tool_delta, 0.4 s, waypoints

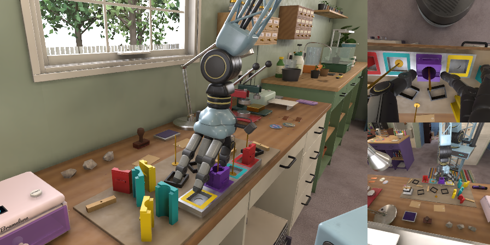R 87 346 639, -2 100 -1, -62 -2 -78, 58, tips 0 -42 176, 30 120 160, 0 39 178, -30 120 160. Camera 415, 0 32 95, 100 -1 0

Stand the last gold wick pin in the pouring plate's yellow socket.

R486500450500500501489t500507500i500503497m500493500r500503497
